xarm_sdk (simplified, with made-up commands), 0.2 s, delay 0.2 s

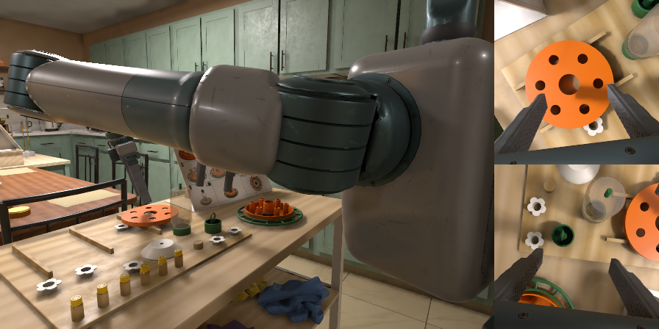R 608 82 950, -8 21 -98, 95 32 -1, 101. L 734 252 917, -3 -27 -96, -100 8 1, 92. Base. Camera -149 480 1154, 81 -56 -17, -56 -83 0
right.set_servo_cartesian([608.0, 81.6, 949.7, -179.2, -12.8, 108.2])
right.set_gripper_position(669)
left.set_servo_cartesian([733.7, 252.2, 916.9, 179.7, -15.8, -94.6])
left.set_gripper_position(612)
base.move(0.0, 0.0, 0.0)

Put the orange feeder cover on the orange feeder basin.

right.set_servo_cartesian([709.1, 126.9, 903.4, -179.8, -16.7, 89.0])
right.set_gripper_position(642)
left.set_servo_cartesian([754.3, 319.8, 889.1, 180.0, -17.6, -95.8])
left.set_gripper_position(632)
